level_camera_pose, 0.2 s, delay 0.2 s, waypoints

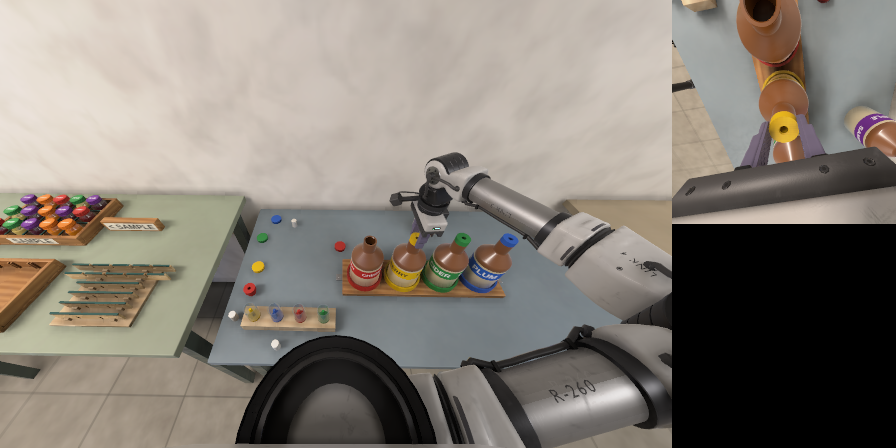R 229 492 394, 1 100 1, -4 -1 100, 36. Base. Head 0 48. Camera 1464, 0 74 67, 100 0 0
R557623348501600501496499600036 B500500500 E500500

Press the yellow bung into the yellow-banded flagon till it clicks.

R557623348500600500495500600052 E497495
